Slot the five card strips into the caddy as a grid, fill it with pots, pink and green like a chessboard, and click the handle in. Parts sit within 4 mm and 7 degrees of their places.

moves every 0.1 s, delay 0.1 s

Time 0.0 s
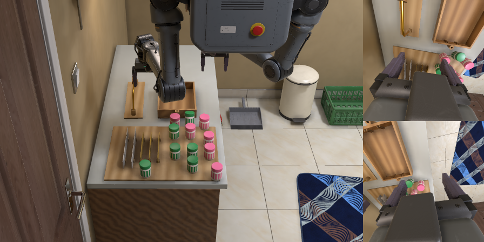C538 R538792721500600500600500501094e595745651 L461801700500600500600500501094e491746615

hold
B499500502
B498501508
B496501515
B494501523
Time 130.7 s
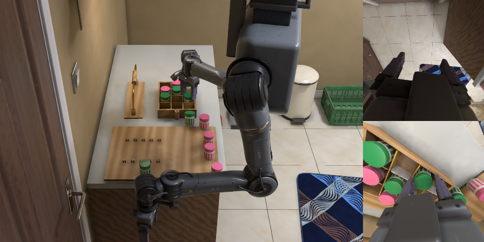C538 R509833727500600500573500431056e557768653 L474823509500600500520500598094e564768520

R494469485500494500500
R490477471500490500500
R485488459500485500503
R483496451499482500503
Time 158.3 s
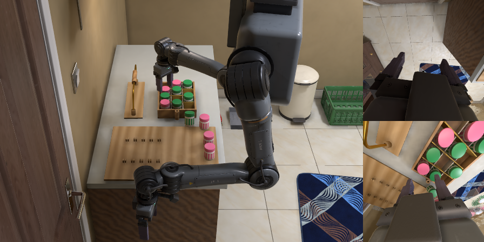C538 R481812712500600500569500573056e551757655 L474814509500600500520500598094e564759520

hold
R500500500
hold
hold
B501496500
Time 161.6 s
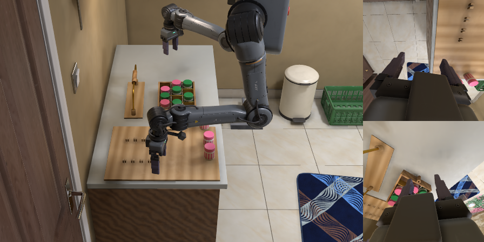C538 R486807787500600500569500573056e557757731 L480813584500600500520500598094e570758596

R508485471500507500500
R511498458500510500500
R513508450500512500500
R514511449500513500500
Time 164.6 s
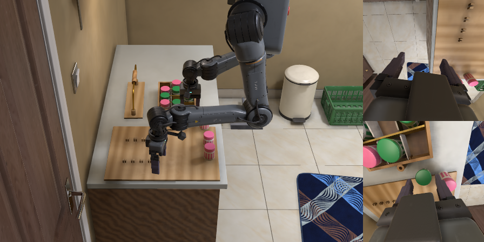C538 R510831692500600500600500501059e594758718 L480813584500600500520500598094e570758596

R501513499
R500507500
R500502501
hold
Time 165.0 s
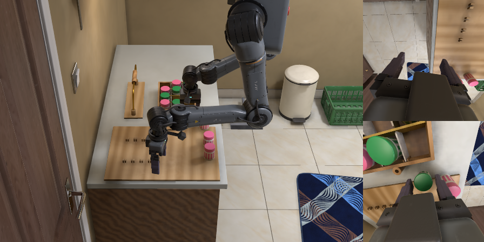C538 R511836692500600500600500502059e594758715 L480813584500600500520500598094e570758596

R500500500500500500483
hold
hold
hold
hold
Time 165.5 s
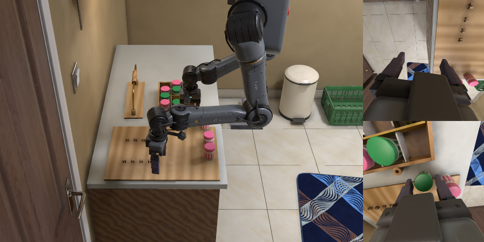C538 R510836692500600500600500502054e594758715 L480813584500600500520500598094e570758596

hold
hold
R500500500500500500495
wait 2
R500491500
R499479501
R498465504500499500500
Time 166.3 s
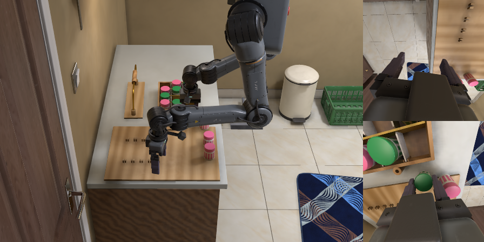C538 R510835692500600500600500502045e594758716 L480813584500600500520500598094e570758596

R496456509501496500500
R490460521503492501500
R484471533504489502500
R480484540504486503500
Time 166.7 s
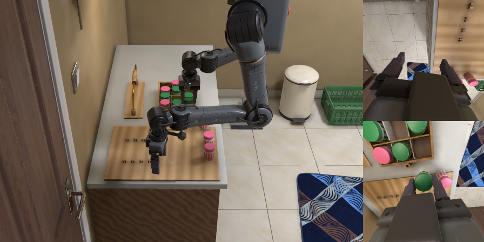C538 R508818697498600502600501508045e592758727 L480813584500600500520500598094e570758596

R477493545505483504500
R477497547506483504500
R476498548506483503500
R477497548506483503500
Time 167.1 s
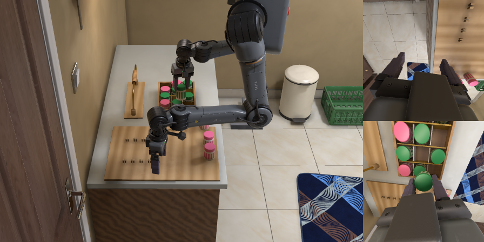C538 R499813716492599508595505532045e591758729 L480813584500600500520500598094e570758596

R477497547507483503500
R477498547508483503500
R477498547508483503500
R478500544507485502500
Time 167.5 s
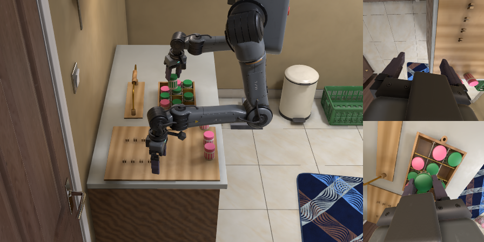C538 R488813737485598515583504556045e587759728 L480813584500600500520500598094e570758596

R481504538506487502500
R487508526504491502500
R494511513502495501500e496499507
R498508505e499499507
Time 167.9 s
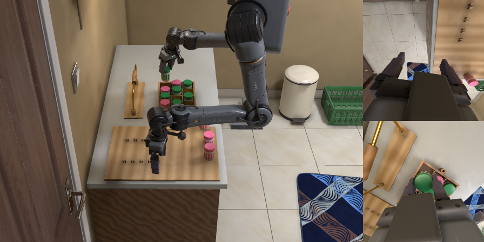C538 R480814754479596520570501571045e581759729 L480813584500600500520500598094e570758596

Re500500502
R500500499500500500500
hold
R500500500
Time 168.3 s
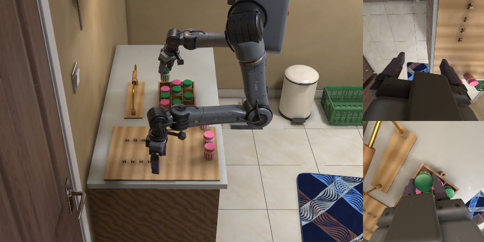C538 R479816755478595520569500573045e581759731 L480813584500600500520500598094e570758596

hold
hold
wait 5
R501507500
R501515500
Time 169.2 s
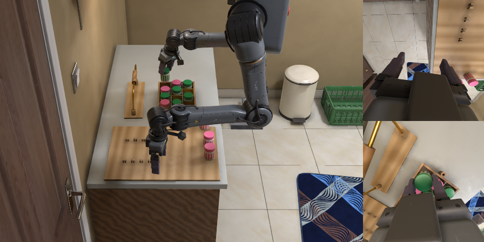C538 R479816755478595521569500573045e581759731 L480813584500600500520500598094e570758596

R501523500
R500528500
R500529500
R500526500
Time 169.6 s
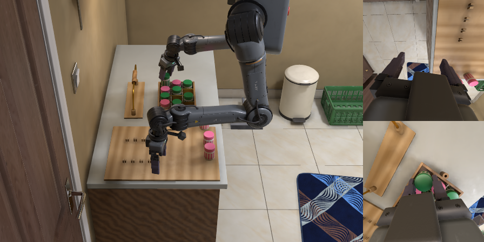C538 R480826755478595521569500573045e580759732 L480813584500600500520500598094e570758596

R499519500
R500512500
R500505500
hold
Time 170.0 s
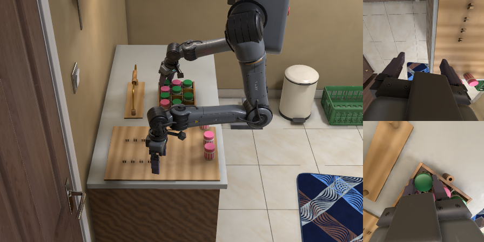C538 R479835755478595521569500573045e578759732 L480813584500600500520500598094e570758596

hold
R500501500500500500511
hold
hold
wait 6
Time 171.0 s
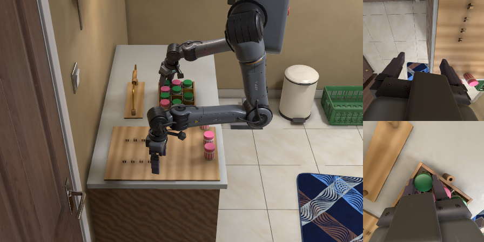C538 R480835755478595521569500573050e578759732 L480813584500600500520500598094e570758596

hold
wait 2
R500491500
R501482499500500500503
R505475493500499499500
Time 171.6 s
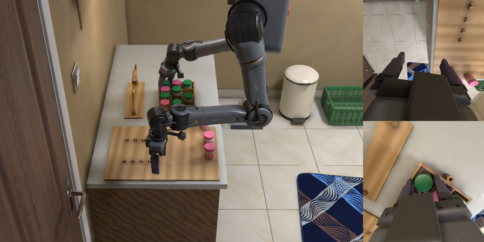C538 R479834755478595521569500573056e579759732 L480813584500600500520500598094e570758596

R511471484499498498500
R518478472498497497500
R525488462497497496500
R528495457497496496500
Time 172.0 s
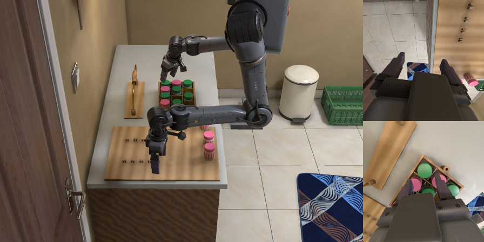C538 R484823748480596519567500575059e585759730 L480813584500600500520500598094e570758596

R529499457497496496500
R529501457497496495500
R528501457497495495500
R528501457497495495500
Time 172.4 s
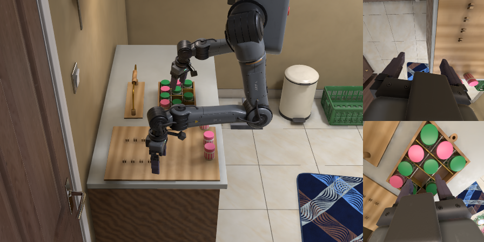C538 R497821729485598513562499579059e595757729 L480813584500600500520500598094e570758596

R528501457497495496500
R529501457496496496500
R528500457496496495500
R528500456497495495500
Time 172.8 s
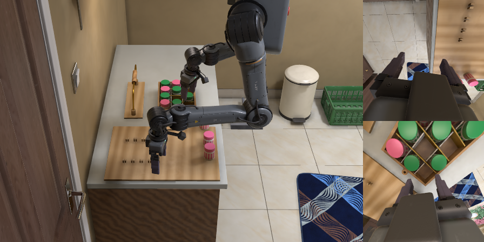C538 R510822710491599508556499583059e601755732 L480813584500600500520500598094e570758596

R528501458497495496500
R527504459496496496500
R526507461496496496500
R517511472
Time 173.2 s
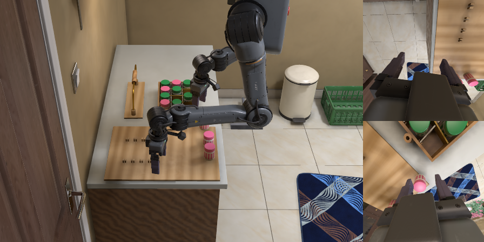C538 R522823691497600502550499587059e602754734 L480813584500600500520500598094e570758596

R509512486499499498500
R503508495
hold
hold
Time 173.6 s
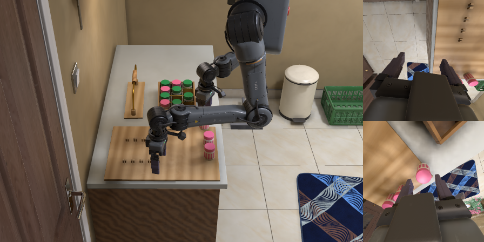C538 R527827683500600500548500588059e601755732 L480813584500600500520500598094e570758596

hold
hold
hold
hold
R500508500
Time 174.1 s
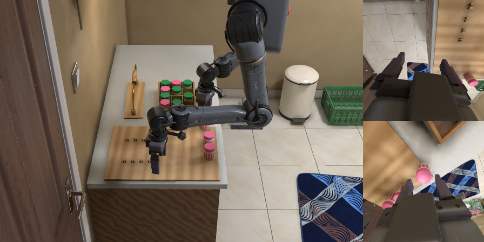C538 R527827683500600500548500588059e601755732 L480813584500600500520500598094e570758596

R500517500
R500520500
R500518500
R500510500
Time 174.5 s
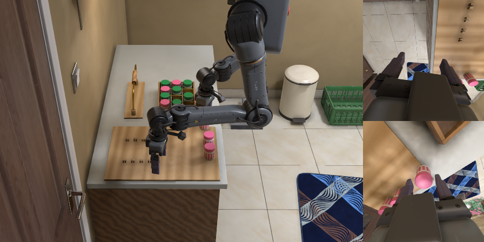C538 R527834683500600500548500588059e601755730 L480813584500600500520500598094e570758596

R500503500
hold
R500500500500500500484
hold
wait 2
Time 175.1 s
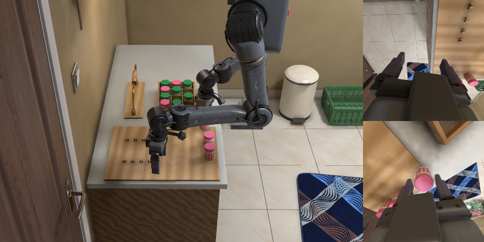C538 R527836683500600500548500588059e600755729 L480813584500600500520500598094e570758596

hold
R500500500500500500496
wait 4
R500492500
R500482502
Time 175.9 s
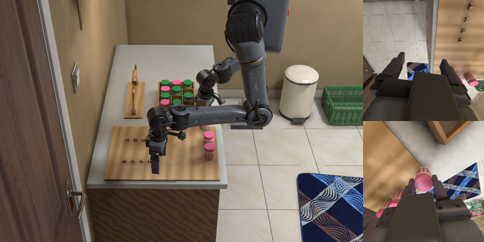C538 R527836683500600500548500588045e600755729 L480813584500600500520500598094e570758596

R498472509500501500500
R495466518500502500500
R490471530500503500500
R486480540500505500500
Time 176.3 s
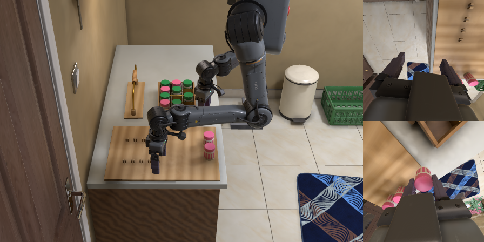C538 R526824687500600500549500587045e604754731 L480813584500600500520500598094e570758596

R485487545500506500500
R485491547501506500500
R484493548501506501500
R484493548501506500500
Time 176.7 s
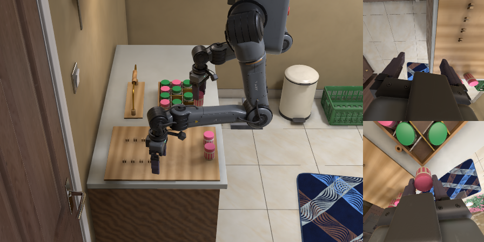C538 R520817706500600499556500583045e609753721 L480813584500600500520500598094e570758596

R485493547500506500500
R484494548500506500500
R484497547501506500500
R485500543501506500500
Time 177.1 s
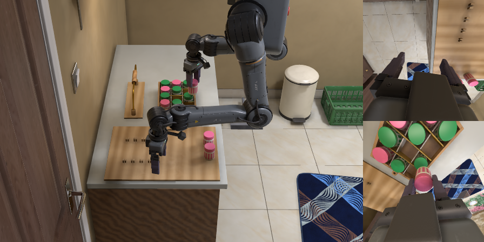C538 R514814727500600499564501577045e602756710 L480813584500600500520500598094e570758596

R490505530501504500500
R494509516501502500500
R497507507
R499502502
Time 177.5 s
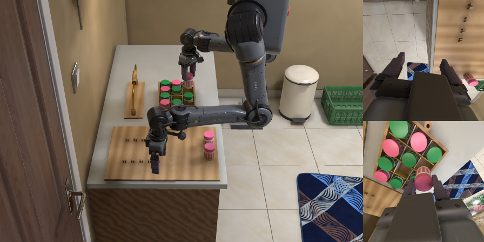C538 R509816741500600500568500573045e594758709 L480813584500600500520500598094e570758596

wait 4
R500500500
hold
hold
R500507500
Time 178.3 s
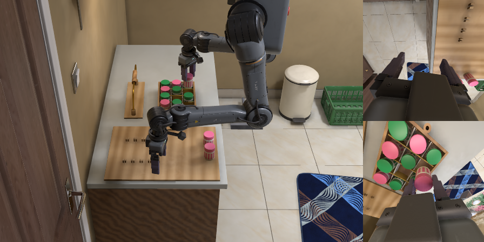C538 R509817741500600500568500573045e594758709 L480813584500600500520500598094e570758596

R500516499499501500500
R500523499
R500528500
R500529500
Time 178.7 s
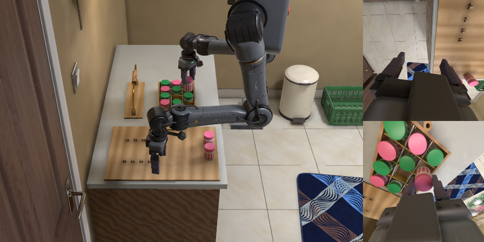C538 R509823741500600499569500572045e592758708 L480813584500600500520500598094e570758596

R499526500
R499519500
R500512500
R501506500
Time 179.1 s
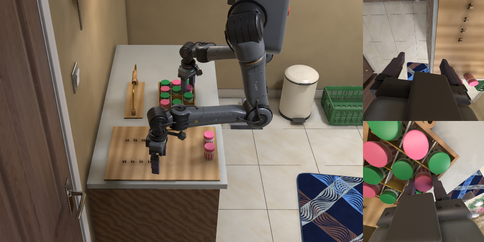C538 R508835741500600499569500572045e590759708 L480813584500600500520500598094e570758596

hold
hold
R500501500500500500511
hold
hold
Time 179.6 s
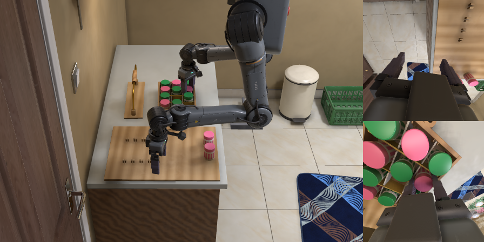C538 R509836741500600500569500572045e590759708 L480813584500600500520500598094e570758596

hold
hold
hold
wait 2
R500491500
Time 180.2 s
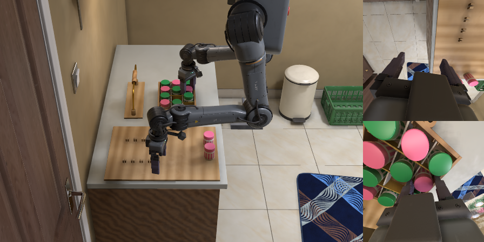C538 R509836741500600500569500572056e590759709 L480813584500600500520500598094e570758596

R500482499500500500503
R499474491500499500500
R497470481500498500500
R494476467500497500500
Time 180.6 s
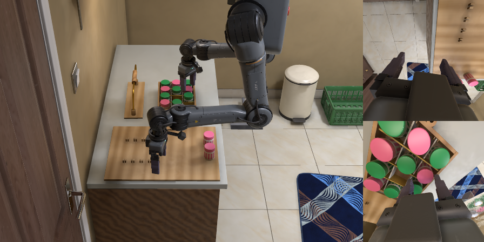C538 R508827738500600500568500573056e592758708 L480813584500600500520500598094e570758596

R492486456500497500500
R492494451500497500500
R493498450500496500500
R496499450500496500500
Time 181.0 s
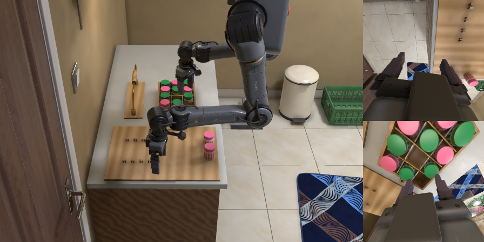C538 R505822719500600500565500576059e595758714 L480813584500600500520500598094e570758596

R500500449499496500500
R505500449499496500500
R509500450499496500500
R515500452500496500500
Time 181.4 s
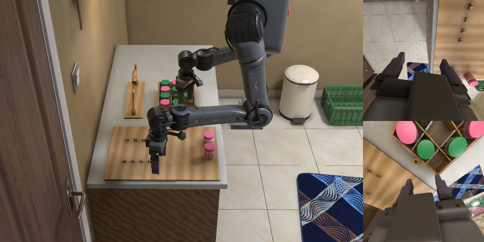C538 R506822696500600500560500580059e593758720 L480813584500600500520500598094e570758596

R518500453500496500500
R522500455499495500500
R525500456499496500500
R527500457499496500500
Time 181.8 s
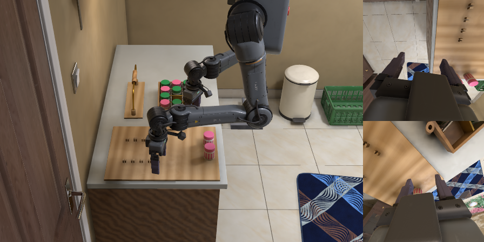C538 R515822676500600500554500584059e590759725 L480813584500600500520500598094e570758596

R527501458500496500500
R527503458500496500500
R525507461499496500500
R518510473
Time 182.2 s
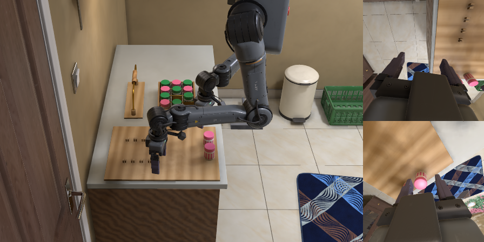C538 R527823657499600500549500587059e584759727 L480813584500600500520500598094e570758596

R510512486
R504508494
hold
R500500500500499500500
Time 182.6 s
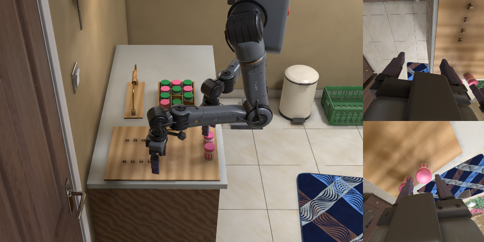C538 R531827651499600500548501588059e582760724 L480813584500600500520500598094e570758596

hold
hold
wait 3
R501509501
R501517501500500499500
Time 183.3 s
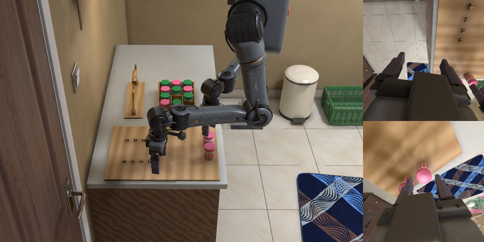C538 R531827651499600500547501588059e582760724 L480813584500600500520500598094e570758596

R501520500
R500518500
R500511500
hold
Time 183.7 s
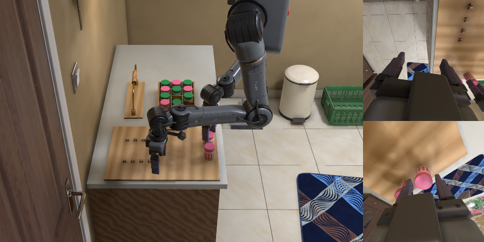C538 R531835651500600500547500588059e584760721 L480813584500600500520500598094e570758596

hold
R500500500500500500483
hold
hold
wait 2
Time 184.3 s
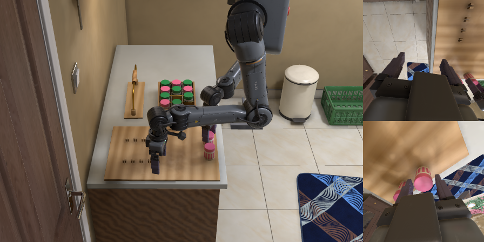C538 R531836651500600500547500588059e585760721 L480813584500600500520500598094e570758596

hold
hold
hold
R499491500500500500496
R499482502
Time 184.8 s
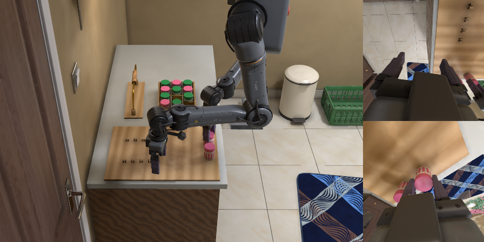C538 R531836651500600500547500588045e585760721 L480813584500600500520500598094e570758596

R496473508500501500500
R492468517500502500500
R486472529500503500500
R481481538501504500500
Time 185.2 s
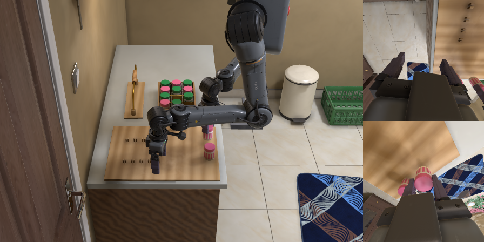C538 R529824655500600499549501587045e584759726 L480813584500600500520500598094e570758596

R480489543501504500500
R479493544500504500500
R479495545500505500500
R478495545501505500500
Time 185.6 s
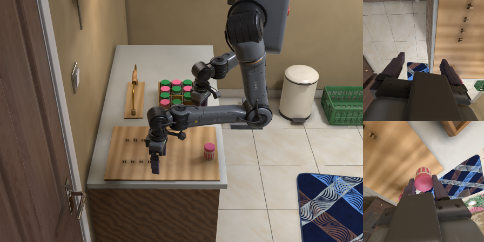C538 R521818673500600499554500584045e591758729 L480813584500600500520500598094e570758596

R478495545501504500500
R478494544500504500500
R478495544500505501500
R478495544501505501500
